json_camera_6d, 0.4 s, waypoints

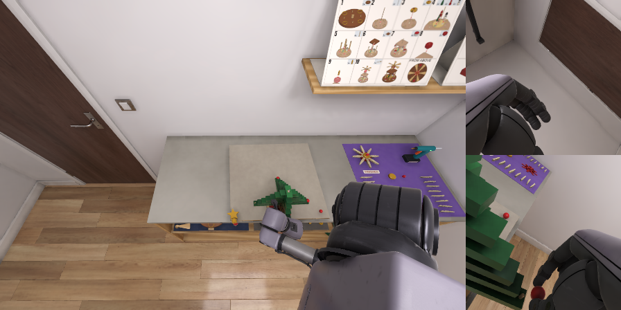R 259 340 856, 0 53 85, 99 10 -6, 5, tips 15 32 124, 22 60 125, 5 44 69, -11 41 61, -27 38 55. L -422 436 375, -64 16 76, 57 76 32, 42, tips 15 -18 124, 23 -76 125, 5 -75 125, -13 -76 122, -34 -76 109. Base. Head -60 58. Camera 1045, 0 -54 -84
{"right": {"position": [0.259, 0.340, 0.856], "rotation": [0.115, -0.840, 0.530, 0.993, 0.097, -0.062], "gripper": 0.005, "thumb": [0.015, 0.032, 0.124], "index": [0.022, 0.060, 0.125], "middle": [0.005, 0.044, 0.069], "ring": [-0.011, 0.041, 0.061], "little": [-0.027, 0.038, 0.055]}, "left": {"position": [-0.422, 0.436, 0.375], "rotation": [0.521, -0.633, 0.572, 0.570, 0.757, 0.319], "gripper": 0.042, "thumb": [0.015, -0.018, 0.124], "index": [0.023, -0.076, 0.125], "middle": [0.005, -0.075, 0.125], "ring": [-0.013, -0.076, 0.122], "little": [-0.034, -0.076, 0.109]}, "base": [0.000, 0.000, 0.000], "head": [-1.051, 1.006]}

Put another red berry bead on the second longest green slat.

{"right": {"position": [0.259, 0.337, 0.863], "rotation": [0.113, -0.839, 0.532, 0.994, 0.096, -0.061], "gripper": 0.000, "thumb": [0.016, 0.036, 0.123], "index": [0.022, 0.056, 0.124], "middle": [0.005, 0.044, 0.069], "ring": [-0.011, 0.041, 0.061], "little": [-0.027, 0.038, 0.055]}, "left": {"position": [-0.422, 0.436, 0.374], "rotation": [0.521, -0.633, 0.572, 0.570, 0.757, 0.319], "gripper": 0.042, "thumb": [0.015, -0.018, 0.124], "index": [0.023, -0.075, 0.125], "middle": [0.005, -0.075, 0.125], "ring": [-0.014, -0.076, 0.122], "little": [-0.034, -0.076, 0.109]}, "base": [0.000, 0.000, 0.000], "head": [-1.051, 1.006]}
